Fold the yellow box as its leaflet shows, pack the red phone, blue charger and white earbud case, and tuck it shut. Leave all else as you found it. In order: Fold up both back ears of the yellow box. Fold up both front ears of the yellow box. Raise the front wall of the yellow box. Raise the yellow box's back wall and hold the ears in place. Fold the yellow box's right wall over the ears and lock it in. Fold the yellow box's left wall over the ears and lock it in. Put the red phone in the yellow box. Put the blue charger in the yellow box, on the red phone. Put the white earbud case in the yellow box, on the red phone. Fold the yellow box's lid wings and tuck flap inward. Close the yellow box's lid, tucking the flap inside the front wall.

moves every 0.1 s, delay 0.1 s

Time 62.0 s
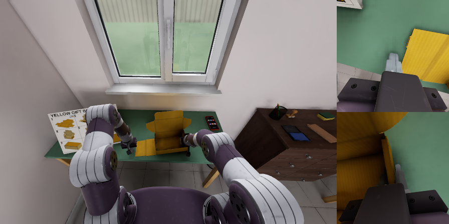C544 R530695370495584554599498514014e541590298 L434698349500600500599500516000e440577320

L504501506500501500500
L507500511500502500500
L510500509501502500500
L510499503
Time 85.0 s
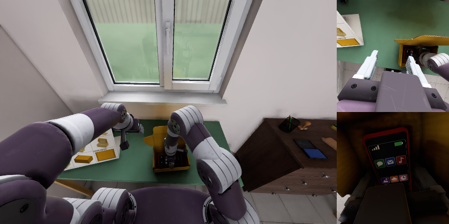C544 R504698332500600500490500600089e515574313 L458620334501593537600500498068e453539249

hold
hold
R500496500
R500478500
R501458499
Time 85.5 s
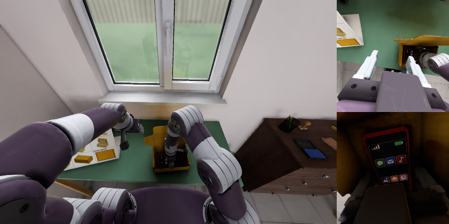C544 R504696332500600500490500600089e516571311 L458620334501593537600500498068e453539249

R501449499
R503449499500502500500
R514452498503512502500
R526455497506523505496
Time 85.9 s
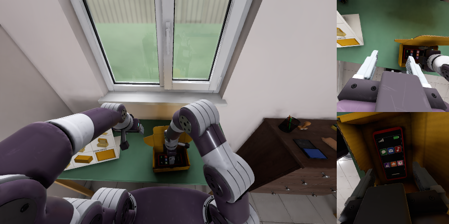C544 R505674332499600501494498600089e525555299 L458620334501593537600500498068e453539249

R533458497507528506500
R534458497507529506496
R533458497507529505500
R533458498507529505496
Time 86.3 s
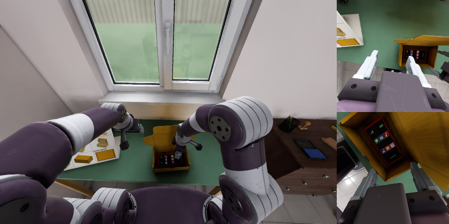C544 R518656331493599515536489593081e539543281 L458620334501593537600500498068e453539249

R534458498507529505500
R535457498507530505496
R535458497507529505500
R536457497508529505496
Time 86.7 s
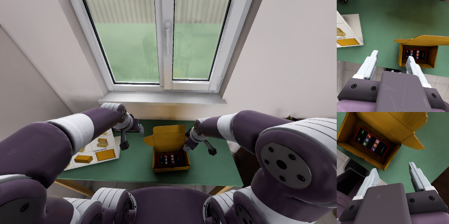C544 R533637330493596529573485567073e548538258 L458620334501593537600500498068e453539249

R536458497508529505500
R533460498507528504500
R521475499504518502500
R508491500
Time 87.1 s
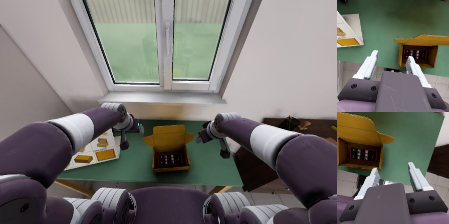C544 R547620329500591541594486531069e548539243 L458619334501593537600500498068e453539250

hold
R501500501499500500503
hold
R500500499500500500496
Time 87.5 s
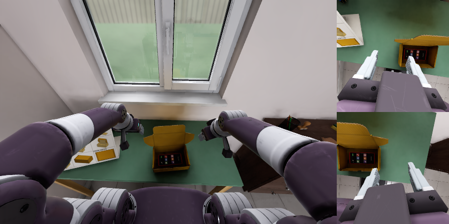C544 R548620329501591540595487529072e548539243 L458619334501593537600500498068e453539249

hold
R500499500
B501504501
B502511501
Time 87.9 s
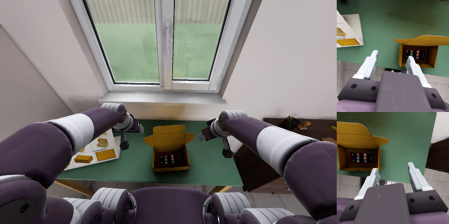C544 R548620329501591541595486529068e548539243 L458619334501593538600500498068e452539249

B502519502
B503526503
B505533504
B506540505
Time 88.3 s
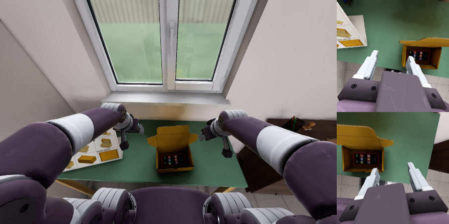C544 R547620329501591541595486529068e546539243 L457619334501593538600500498068e450539250

B506546506
B507552507
B508558507
B508561507
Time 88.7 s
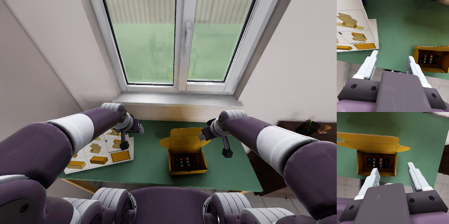C544 R547620329500591541595487529068e544539243 L457619334501593538600500498068e449539250

B508565508
B508567509
B509568509
B509569508
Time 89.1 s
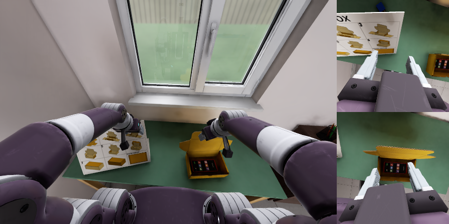C544 R548620329501591541595486529068e545539243 L458620334501593537600500498068e450539250

B509570508
B509569509
B509568509
B509565508
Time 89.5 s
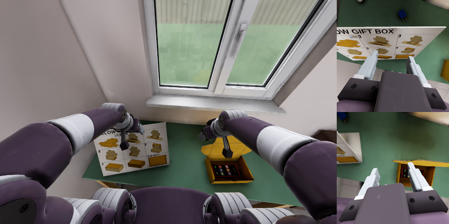C544 R548620329501591541595486529068e545539243 L458619334501593537600500498068e449539250

B508561507
B507556507
B507551507
B506545506
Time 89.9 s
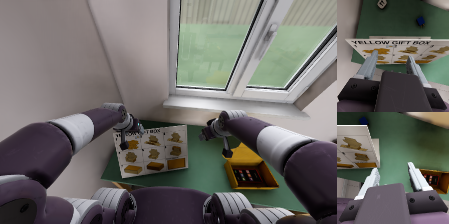C544 R548620329501591541595486529068e547539243 L458620334501593537600500498068e451539249

B505541505
B505534504
B504526503
B502518502
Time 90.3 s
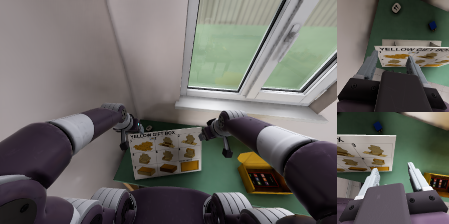C544 R548619329501591541595486529068e548539243 L458620334501593537600500498068e453539249

B501511501
hold
hold
hold
